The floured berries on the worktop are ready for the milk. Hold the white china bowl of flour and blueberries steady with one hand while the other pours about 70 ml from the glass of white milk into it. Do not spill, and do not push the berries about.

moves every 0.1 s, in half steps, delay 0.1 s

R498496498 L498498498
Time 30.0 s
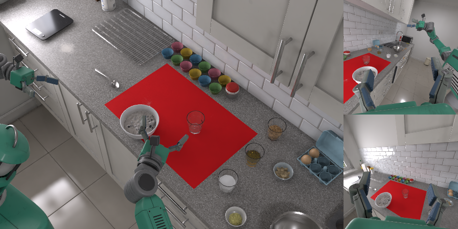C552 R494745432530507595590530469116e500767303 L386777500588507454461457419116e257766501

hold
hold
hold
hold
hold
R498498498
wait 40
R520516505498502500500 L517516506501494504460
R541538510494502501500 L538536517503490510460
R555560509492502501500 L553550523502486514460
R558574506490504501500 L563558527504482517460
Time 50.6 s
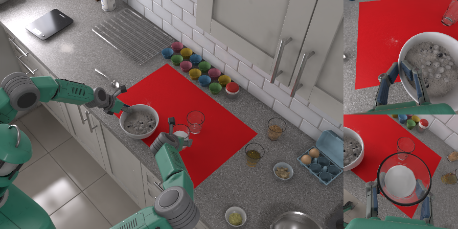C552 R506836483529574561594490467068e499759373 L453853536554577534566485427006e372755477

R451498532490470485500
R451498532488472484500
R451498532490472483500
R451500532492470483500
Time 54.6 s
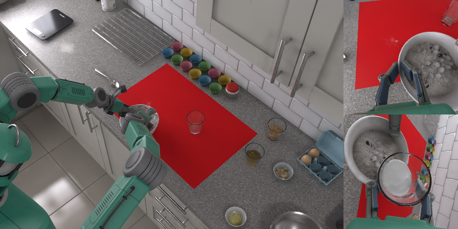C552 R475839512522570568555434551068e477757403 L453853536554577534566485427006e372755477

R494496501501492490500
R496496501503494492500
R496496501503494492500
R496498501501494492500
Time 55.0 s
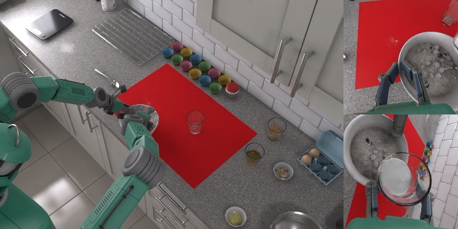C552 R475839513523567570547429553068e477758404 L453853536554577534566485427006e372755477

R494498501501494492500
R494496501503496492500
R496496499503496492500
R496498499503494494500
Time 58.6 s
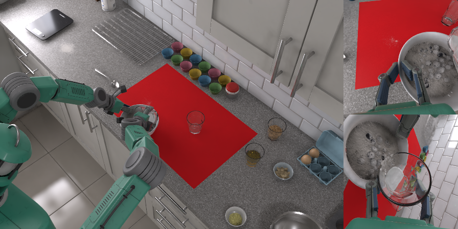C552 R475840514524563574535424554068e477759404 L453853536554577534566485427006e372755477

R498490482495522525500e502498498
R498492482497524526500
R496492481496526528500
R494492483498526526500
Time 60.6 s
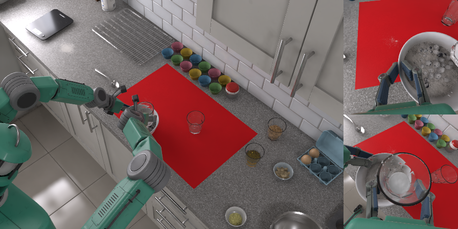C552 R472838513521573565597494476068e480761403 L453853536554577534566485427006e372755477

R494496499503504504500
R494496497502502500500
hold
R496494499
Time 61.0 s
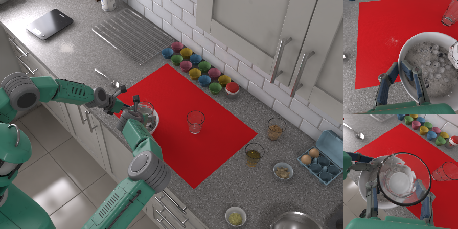C552 R471838513522571567595500469068e481762403 L453853536554577534566485427006e372755477

hold
hold
hold
hold
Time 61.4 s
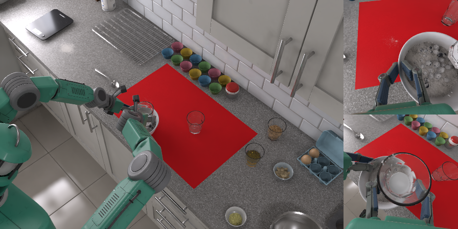C552 R471837514522571567595500469068e481762403 L453853536554577534566485427006e372755477

hold
hold
hold
hold
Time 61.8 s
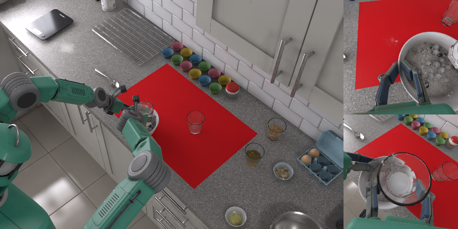C552 R471837514522571567595500469068e481762403 L453853536554577534566485427006e372755477

hold
R510490485
R524484473500502500500
R537482465500504500500
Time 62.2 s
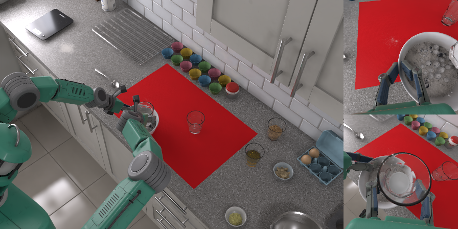C552 R472837513522571567595500469068e481762402 L453853536554577534566485427006e372755477

R544484461500504500500
R550488456500506500500
R555488451500508500500
R562486446500510500500
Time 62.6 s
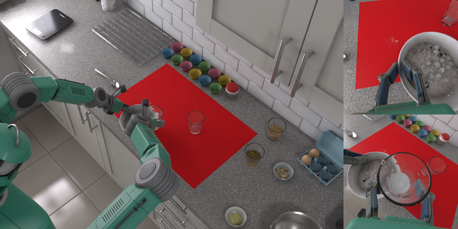C552 R482835505524571567594500466068e488759393 L452853536554577534566485427006e372755477

R566488442500512500500
R573490437500514500500
R575490436500516500500
R578490434500516500500
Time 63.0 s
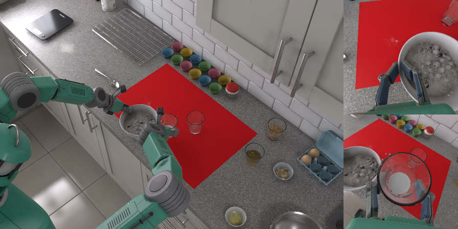C552 R495833494529571565591501459068e495757381 L452853536554577534566485427006e372755477

R578494434498516498500
R578496434498516498500
R576498434500518500500
R578502434500518500500
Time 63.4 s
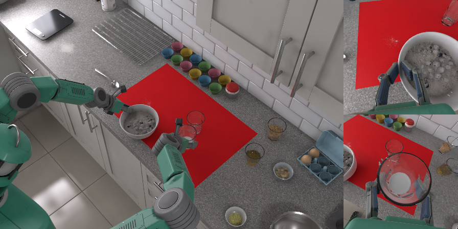C552 R516832478537571560585500447068e501757368 L452853536554577534566486427006e372755477

R578506434500516500500
R575510436500516500500
R575516436500516498500
R571526441500514498500
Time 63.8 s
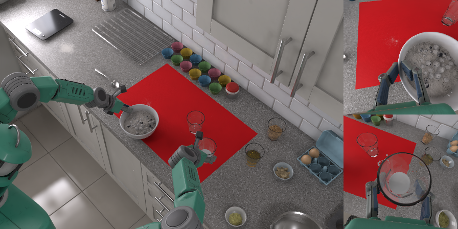C552 R531834465543571556579501438068e505760356 L452853536554577534566486427006e372755477

R562536446500512500500
R549542454
R537548465500504498500
R526550475
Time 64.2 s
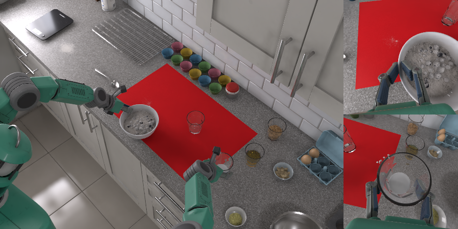C552 R547842453548571551572501431068e508766348 L452853536554577534566486427006e372755477

R517550482
R508544487500500500500
R503538492
R501532496
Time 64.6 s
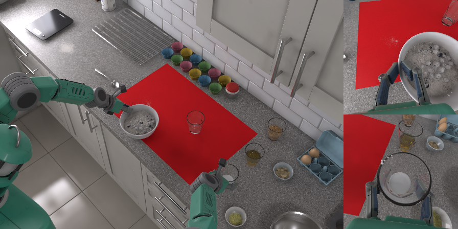C552 R553855447549571551571501430068e510773348 L453853536554577534566486427006e372755477

R496526497
R496516497
R496508499
R496502499
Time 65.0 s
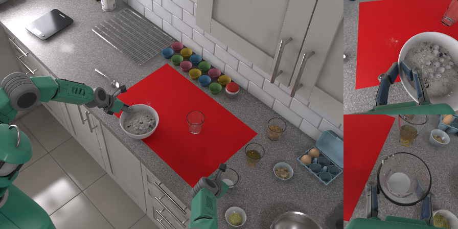C552 R554862447549571551571501430068e510777349 L453853536554577534566486427006e372755477

hold
hold
hold
hold
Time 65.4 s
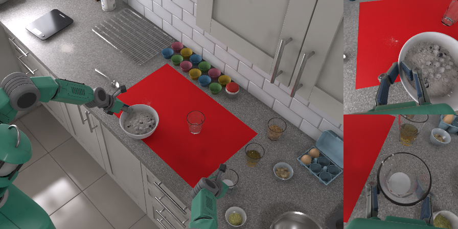C552 R554863447549571551571501430068e510778349 L452853536554577534566486427006e372755477

hold
R496498497500500500540 L494496499502500500524
R496498497500500500540
R496498497500500500540 L494496497500500500500
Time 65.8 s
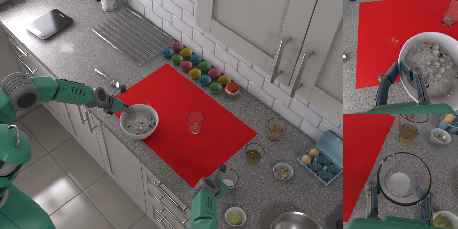C552 R554863447549571551571501430068e510778349 L452853536554577534566486427006e372755477

R496498497500500500540
R496498499500500500540
R496496499500500500528
hold
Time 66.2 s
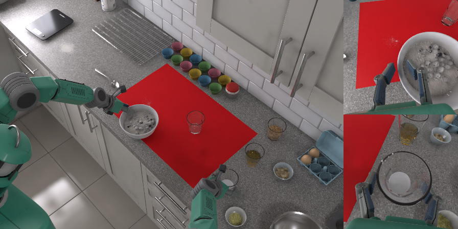C552 R554863447549571551572501430101e510778349 L452853536554577534566486427030e372754477

hold
R493488495 L490490497
R485478488 L483478492
R479466479 L474466486
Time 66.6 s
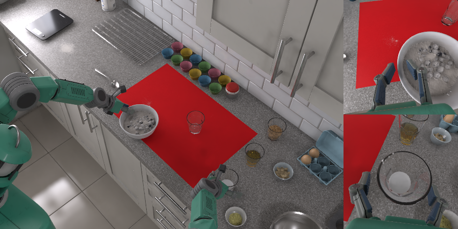C552 R553863446549571551572501430116e510777349 L452852535554577534566486427030e372754477

R472456472 L466456481
R466448469 L461446479
R462440465 L459436476
R464436465 L459434476
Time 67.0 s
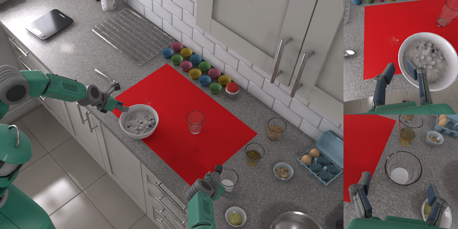C552 R548854441549571551572501430116e510773340 L446843532554577534566486427030e365743476

R466438467 L461434477
R472446472 L468442480
R477452479 L474452486e490468470
R486466486 L481468491e495482479
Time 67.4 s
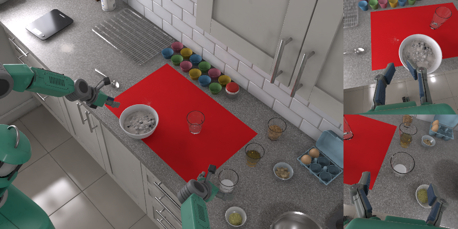C552 R542843435549571551572501430116e508768329 L439831527554577534566486427030e358731469

R493484495 L490484497e504496488
R496494499
hold
hold
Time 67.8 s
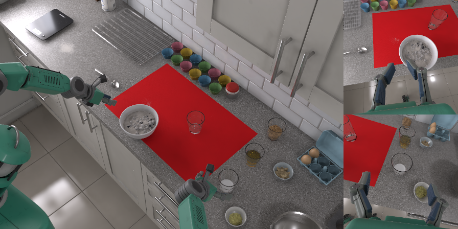C552 R539838432549571551572501430116e507767326 L436825526554577534566486427030e356728467

hold
hold
hold
hold
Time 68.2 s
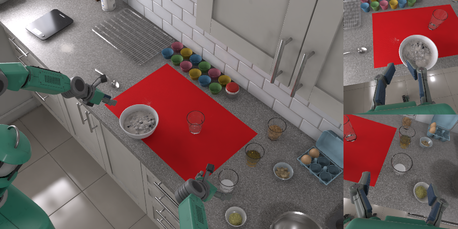C552 R539838432549571551572501430116e507767326 L437826526554577534566486427030e356728467

hold
hold
hold
hold
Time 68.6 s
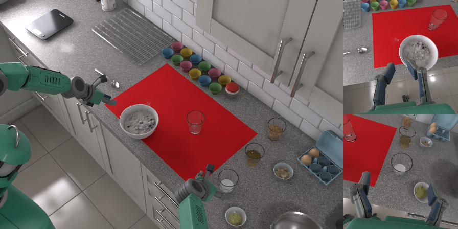C552 R539838432549571551572501430116e507767326 L437826526554577534566486427030e356728467

hold
hold
hold
hold
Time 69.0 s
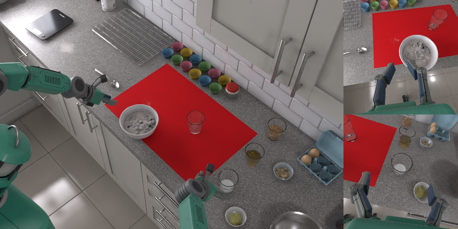C552 R539838432549571551572501430116e507767326 L437826526554577534566486427030e356728467

hold
hold
hold
hold
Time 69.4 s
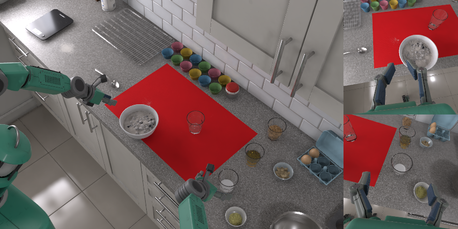C552 R539838432549571551572501430116e507767326 L437826526554577534566486427030e356728467

hold
hold
hold
hold
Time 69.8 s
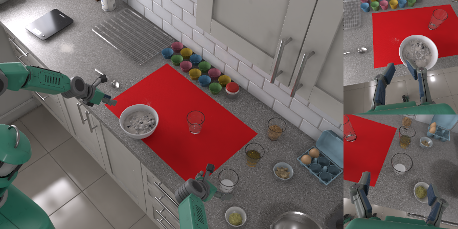C552 R539838432549571551572501430116e507767326 L437826526554577534566486427030e356728467

hold
hold
hold
hold
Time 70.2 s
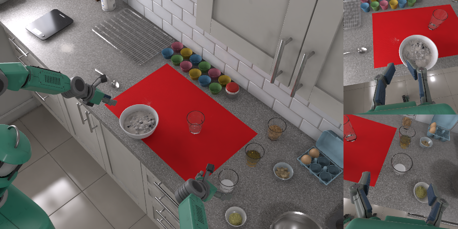C552 R539838432549571551572501430116e507767326 L437826526554577534566486427030e356728467

hold
hold
hold
hold
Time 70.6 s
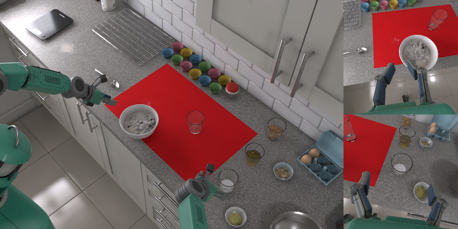C552 R539838432549571551572501430116e507767326 L437826526554577534566486427030e356728467

hold
hold
hold
hold
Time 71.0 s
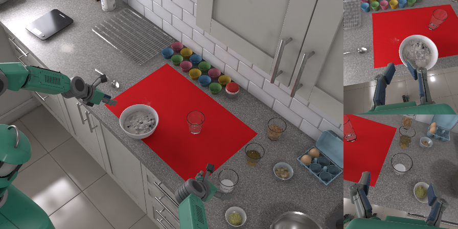C552 R539838432549571551572501430116e507767326 L437826526554577534566486427030e356728467

done
